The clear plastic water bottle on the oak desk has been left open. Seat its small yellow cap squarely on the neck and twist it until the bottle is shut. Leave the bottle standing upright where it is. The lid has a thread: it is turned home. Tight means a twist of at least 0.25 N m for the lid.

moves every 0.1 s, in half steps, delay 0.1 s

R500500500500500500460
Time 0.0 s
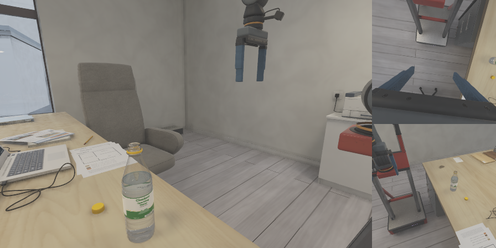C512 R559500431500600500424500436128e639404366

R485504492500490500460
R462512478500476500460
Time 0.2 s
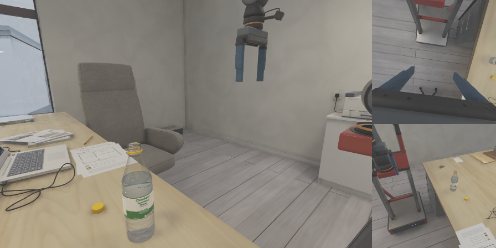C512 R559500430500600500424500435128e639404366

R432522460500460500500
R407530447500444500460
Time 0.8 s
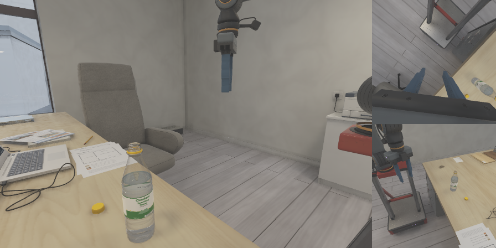C512 R529510413501600501479501402058e621404376

R390540435499432502500
R391540437499432502500
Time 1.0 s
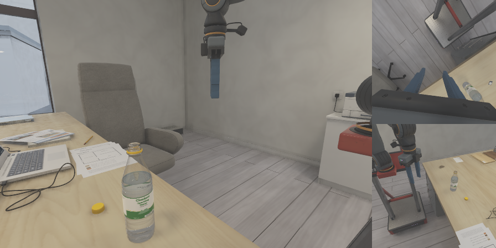C512 R518514406501600501504501400058e612406378

R392544439499432502500
R392544439499432502500
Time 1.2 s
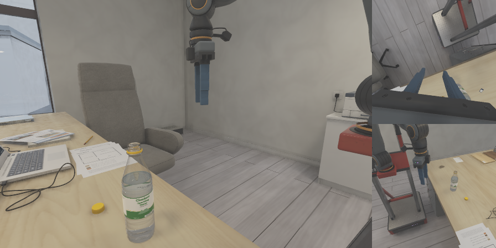C512 R507519399501600501528500404058e602408378

R392546439499432502500
R394548438499434502500
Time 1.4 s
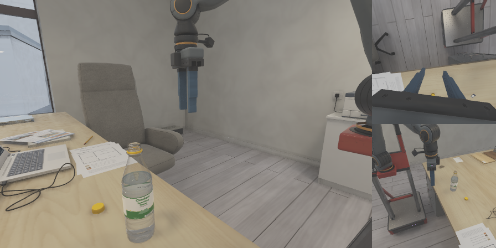C512 R495524392501600501551500414058e591412378

R394550440499432502500
R394552440499432502500
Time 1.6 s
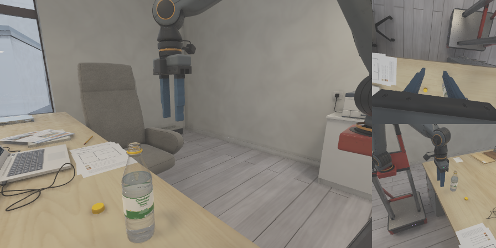C512 R487528387501600500566500425058e586415377

R395556442499432502500
R397558441501434502500
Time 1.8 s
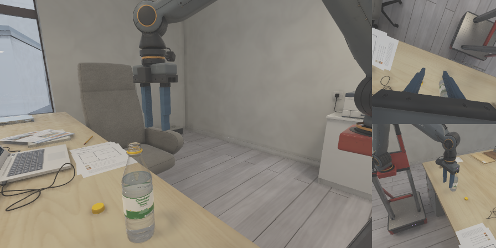C512 R473535379501600500586499449058e571424375

R399564443501432502500
R402568444499432502500
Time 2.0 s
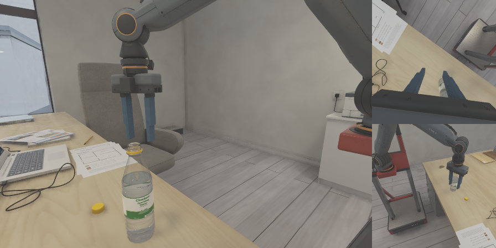C512 R465540374501600501594499466058e565428373

R407578449499436502500
R415586453499442502500
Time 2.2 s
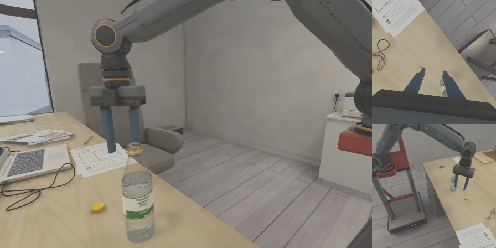C512 R455547368501600500600499490058e556437371

R428588461499454502500
R448582474499472502500
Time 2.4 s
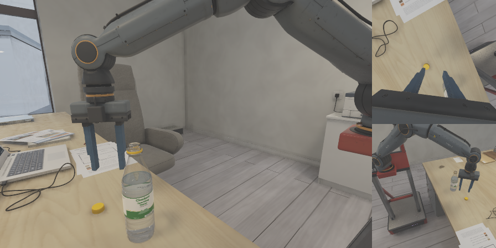C512 R445559362501600500599499514058e544453367

R471564486
R486544496
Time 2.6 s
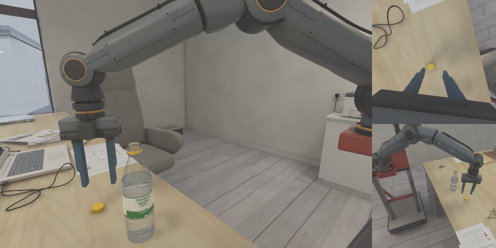C512 R442565360501600500598499518058e542457367

R496524499
R500512500501500502500
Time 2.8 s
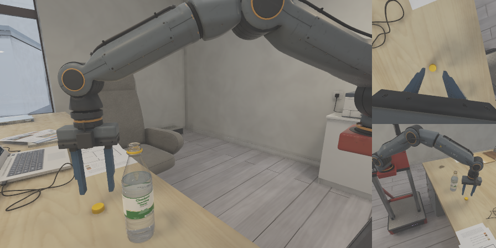C512 R441569360500600500598500518058e539461366

hold
hold
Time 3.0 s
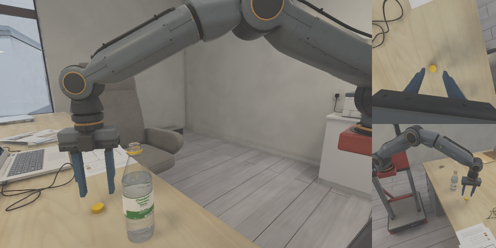C512 R441570360500600500598500518058e540460366

R499500502
hold
